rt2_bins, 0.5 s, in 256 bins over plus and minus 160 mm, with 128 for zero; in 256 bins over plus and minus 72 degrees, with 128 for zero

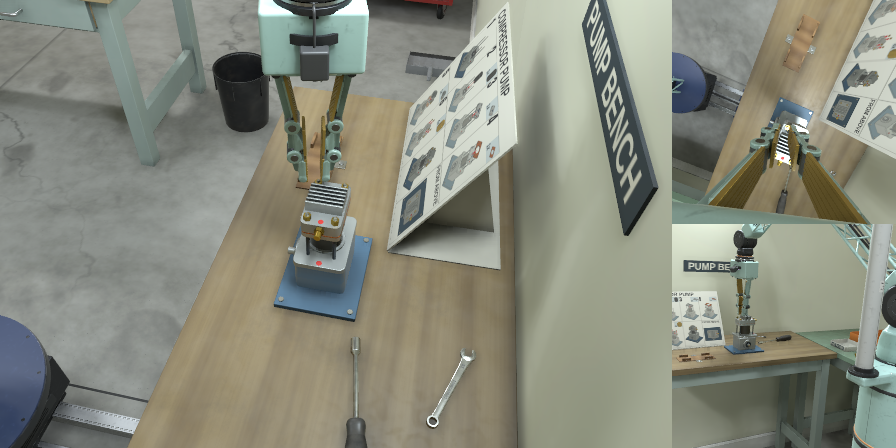R 887 198 212, 0 -1 -100, 96 27 0, 18. Base. Camera 1027 -374 725, -12 67 -74, 98 20 2

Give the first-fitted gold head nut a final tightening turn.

0 127 140 110 128 128 139 229 128 128 128
